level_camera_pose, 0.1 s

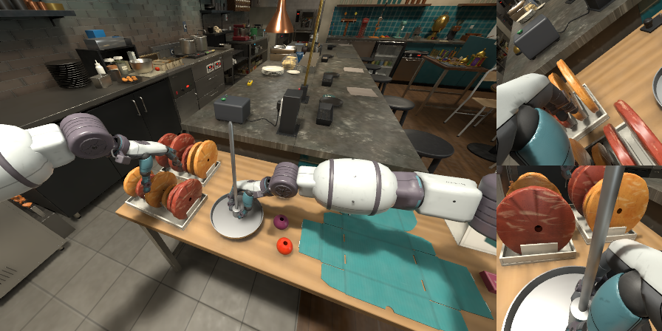R -45 571 392, -33 91 -25, -59 0 81, 25, tips 20 34 153, 30 78 154, 5 80 154. L -308 441 453, 0 100 1, -44 1 -90, 119, tips 21 14 152, 30 -130 153, 6 -130 155. Base. Head 6 41. Camera 624, 0 66 75, 100 0 0
R489643348467591475441500581025t500500500i500500500m500500500 L423610363500600501456501410119t500500500i500500500m500500500 B500500500 E500500

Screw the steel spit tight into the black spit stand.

R489643348464591481453500589009t504531489i500481493m500492497 E501500
